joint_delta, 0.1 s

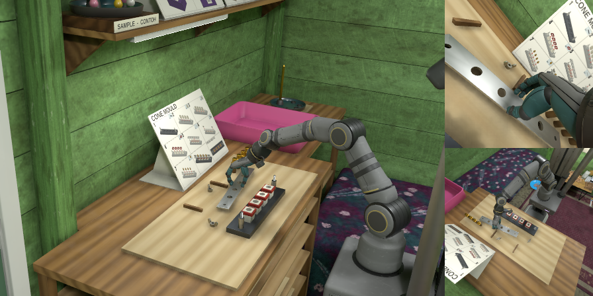R joints 24 35 2 83 29 31 -47, 594 -162 37, 0 0 -100, 100 6 0, 30, tips 12 21 105, 18 62 105, 4 65 106. Torso joints 424. Base. Camera -1 1325 854, 38 -84 -39, -90 -43 5

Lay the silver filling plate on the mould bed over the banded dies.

R493487491490491522517486t503528489i499484496m500490497 B500500500
